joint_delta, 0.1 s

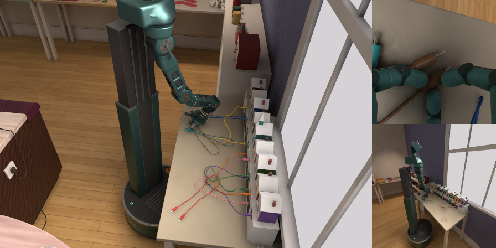R joints -71 13 50 9 -98 -42, 73 286 9, -53 18 -83, -11 96 27, 20, tips 0 -18 136, 16 9 137, -16 9 137. Torso joints 826. Base. Camera 939 -867 1309, -47 57 -67, 77 64 2

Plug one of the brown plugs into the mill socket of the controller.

R508486513518508522491t500504501i496497500m505497500
